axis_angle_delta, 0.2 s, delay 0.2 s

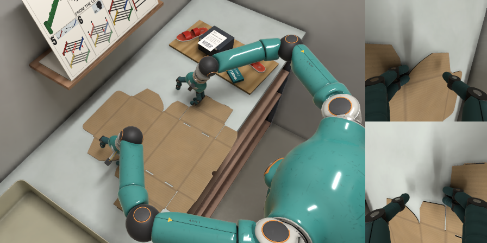R 634 -226 32, 38 1 -92, -92 0 -38, 66, tips 0 -42 146, 12 41 147, -12 41 147. L 704 164 36, 50 3 -87, 87 1 50, 67, tips 0 42 146, 12 -43 147, -12 -42 147. Base. Camera 121 565 1195, 32 -47 -82, -83 -56 0

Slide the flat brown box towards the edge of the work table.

right position: -0.1 -0.2 -0.1; rotation: -0.36 0.86 -0.36 0.5; gripper: 6.7; thumb: 0.0 0.0 0.0; index: 0.0 0.2 0.0; middle: 0.0 0.0 -0.1
left position: -0.3 -0.4 -0.3; rotation: -0.61 -0.37 -0.70 0.7; gripper: 7.1; thumb: 0.0 -0.1 0.0; index: 0.0 -0.2 -0.1; middle: 0.0 -0.5 -0.1
base: 0.0 0.0 0.0
